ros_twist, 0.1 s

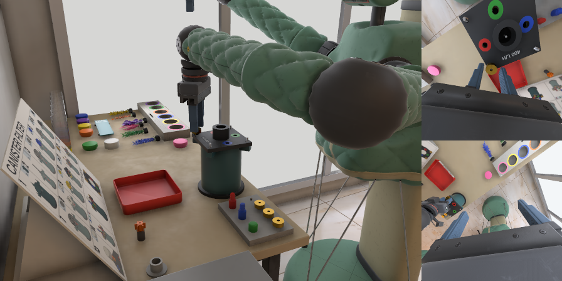R 609 -123 458, 0 0 -100, -9 -100 0, 110. L 617 167 172, 0 0 -100, 39 92 0, 34. Base. Camera 674 1056 481, -10 -92 -37, -99 11 -1

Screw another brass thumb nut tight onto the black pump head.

right_twist: {linear: {x: 0.000, y: 0.000, z: 0.000}, angular: {x: 0.00, y: 0.00, z: 0.00}}
right_gripper: {position: 0.110}
left_twist: {linear: {x: -0.048, y: 0.059, z: 0.123}, angular: {x: 0.00, y: 0.01, z: 0.68}}
left_gripper: {position: 0.041}
cmd_vel: {linear: {x: 0.000, y: 0.000}, angular: {z: 0.00}}
